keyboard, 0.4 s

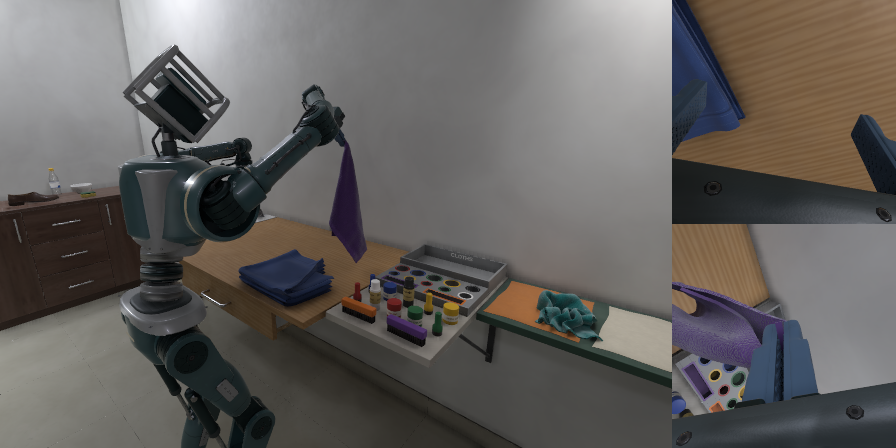R 24 82 1331, 47 74 48, 52 -67 53, 3. L -368 304 1401, 0 100 0, -25 0 97, 110. Base. Camera 1403, 0 29 96, 100 1 0

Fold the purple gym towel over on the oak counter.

R> x2
